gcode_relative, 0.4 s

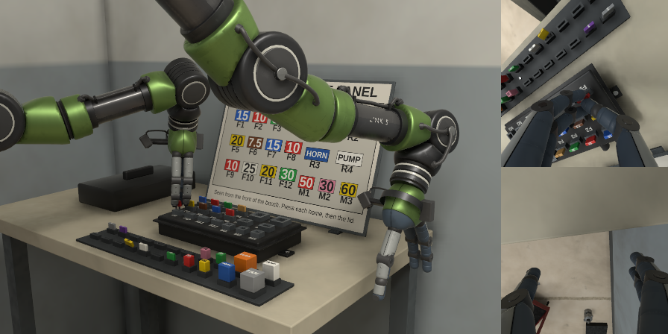R 569 -399 5, 0 0 -100, 100 0 0, 126, tips 0 -75 146, 12 74 147, -12 74 147. L 498 49 72, -20 -11 -97, 60 77 -21, 0, tips 0 3 143, 12 -7 147, -12 1 144. Base. Camera -225 -773 376, 73 64 -22, 66 -75 -1

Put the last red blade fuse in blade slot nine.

T2 G91 G1 X-1.0 Y0.6 Z-6.1
T2 M100 (index) 0.0 1.2 -1.1
